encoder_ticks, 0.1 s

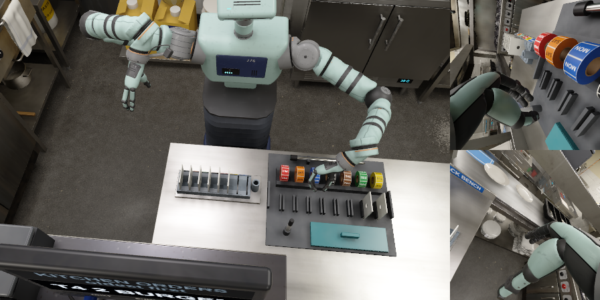R joints 131 95 -75 118 -131 131 -157, 396 -300 363, 0 0 -100, 92 -39 0, 81, tips 13 -10 103, 18 89 104, 3 90 105. L joints 48 72 -22 97 127 -77 -54, 548 289 124, 51 -4 -86, 4 100 -3, 17, tips 13 -25 104, 20 -54 105, 5 -54 105. Torso joints 231. Base. Camera 1071 10 1249, -50 -4 -87, -8 100 0
3543,3128,1197,3386,560,3535,264,81,13,-10,103,18,89,104,3,90,105,2590,2869,1800,3153,3492,1171,1432,17,13,-25,104,20,-54,105,5,-54,105,231,0,0,2048

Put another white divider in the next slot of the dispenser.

3543,3128,1196,3386,560,3536,263,81,13,-10,103,18,89,104,3,90,105,2569,2889,1830,3067,3557,1119,1350,17,13,-24,104,20,-54,105,5,-54,105,231,0,0,2048
